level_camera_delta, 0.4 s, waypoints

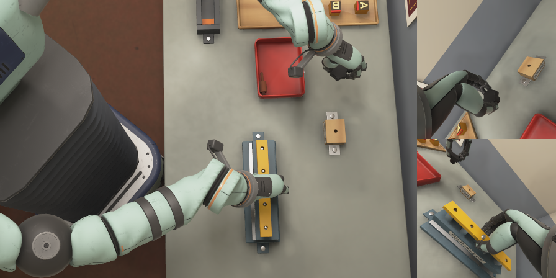R 109 1139 127, 0 100 2, 100 0 2, 19, tips 12 23 105, 18 55 106, 4 55 106. L 265 1144 365, 0 100 0, -98 0 20, 27, tips 13 -22 104, 20 -61 105, 5 -62 105. Base. Camera 1223, 0 98 19, 100 0 0

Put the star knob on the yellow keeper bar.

R500500500500500500508t500495500i500506500m500506500 L500496500500500500485t503475491i498513497m500513496 B500500500
